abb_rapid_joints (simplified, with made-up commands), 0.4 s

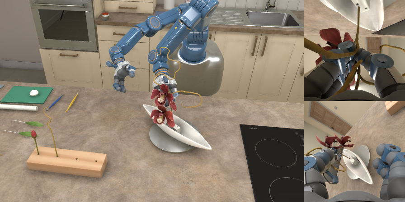R joints -37 100 30 26 43 47 44, 400 500 193, -27 95 -18, 57 1 -82, 70, tips 0 -47 116, 15 45 117, -15 45 117. L joints 88 25 45 127 -119 73 55, 210 624 168, -19 82 -53, -97 -23 0, 0, tips 0 11 116, 15 -7 119, -14 -10 120. Torso joints 284. Camera 312 1634 871, -2 -82 -57, -100 2 1
T_ROB_R: MoveAbsJ [-37.4,100.5,29.7,26.1,43.0,47.1,44.1], v10, fine, tool0;
T_ROB_R: g_MoveTo 69.5;
T_ROB_R: Set_thumb [0.0,-46.9,115.9];
T_ROB_R: Set_index [15.0,45.4,117.4];
T_ROB_R: Set_middle [-15.1,45.1,117.1];
T_ROB_L: MoveAbsJ [88.1,24.5,44.8,127.2,-119.4,72.7,55.2], v10, fine, tool0;
T_ROB_L: g_MoveTo 0.0;
T_ROB_L: Set_thumb [0.0,10.9,115.6];
T_ROB_L: Set_index [15.4,-7.2,119.2];
T_ROB_L: Set_middle [-14.0,-9.8,119.9];
Set_torso [284.5];

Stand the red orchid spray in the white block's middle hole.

T_ROB_R: MoveAbsJ [-37.4,100.5,29.7,26.2,43.0,47.1,44.1], v10, fine, tool0;
T_ROB_R: g_MoveTo 69.9;
T_ROB_R: Set_thumb [0.0,-47.2,116.0];
T_ROB_R: Set_index [15.0,45.8,117.4];
T_ROB_R: Set_middle [-15.1,45.4,117.2];
T_ROB_L: MoveAbsJ [87.2,26.2,43.6,128.4,-123.3,76.4,59.3], v20, fine, tool0;
T_ROB_L: Set_thumb [0.0,6.2,113.3];
T_ROB_L: Set_index [15.4,-5.8,117.0];
T_ROB_L: Set_middle [-15.0,-5.3,117.7];
